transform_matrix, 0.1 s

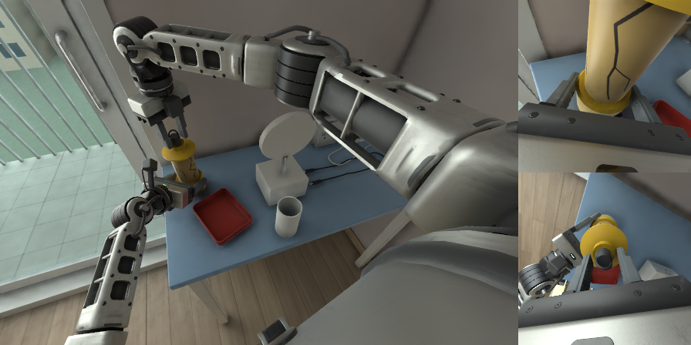R 567 -73 192, 0 0 -100, 45 -89 0, 39. L 567 -71 41, 61 -66 -44, -74 -68 0, 78. Base. Head -30 47. Camera 109 -40 516, 58 -34 -74, -50 -86 0
right matrix: 0.895 0.447 -0.003 0.567 0.447 -0.895 -0.001 -0.073 -0.003 0.000 -1.000 0.192; gripper: 0.039
left matrix: 0.301 -0.737 0.606 0.567 -0.323 -0.676 -0.662 -0.071 0.897 0.004 -0.442 0.041; gripper: 0.078
base: 0.000 0.000 0.000
head: -0.529 0.827

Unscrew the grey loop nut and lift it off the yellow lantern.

right matrix: 0.981 0.192 -0.003 0.566 0.192 -0.981 0.000 -0.072 -0.003 0.000 -1.000 0.192
left matrix: 0.300 -0.737 0.606 0.567 -0.322 -0.676 -0.663 -0.071 0.898 0.003 -0.440 0.042; gripper: 0.068
